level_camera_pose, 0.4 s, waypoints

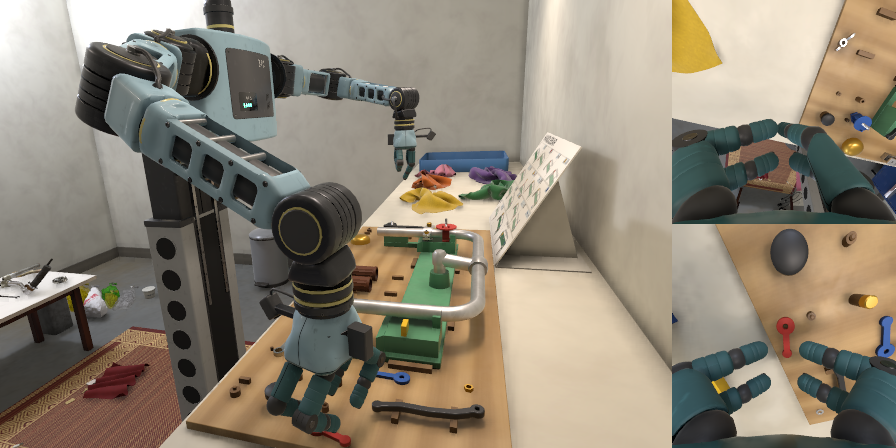R -23 321 381, 0 100 0, 62 0 79, 26, tips 19 -22 109, 19 21 109, -19 21 109, -19 -21 109. L 197 202 1259, 0 100 0, -6 0 -100, 0, tips 1 0 132, 19 -13 105, -19 -13 105, -19 13 105. Base. Camera 364, -2 26 96, 100 6 0
R494580345500600500562500579026t500500500i500500500m500500500r500500500 L549550565500600500494500400000t500500500i500500500m500500500r500500500 B500500500

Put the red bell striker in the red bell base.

R493589347499600500557500582025m500500499
